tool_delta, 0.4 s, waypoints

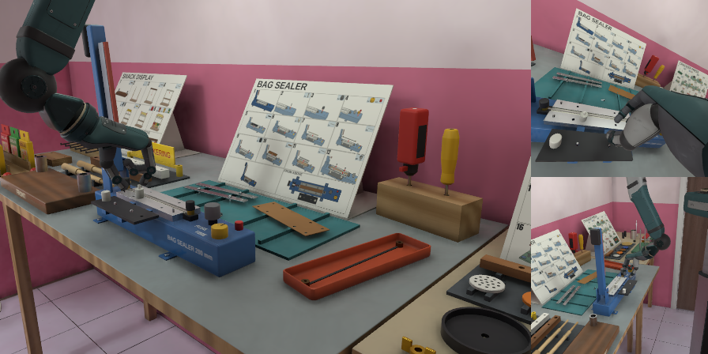R -233 218 780, 1 94 34, 94 -13 33, 9, tips 15 29 124, 16 62 124, 7 44 73. Base. Camera 1138, 0 26 96, 100 1 0

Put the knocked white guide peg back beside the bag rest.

R529507509489544534503t500499501i500505501m499500501 B500500500
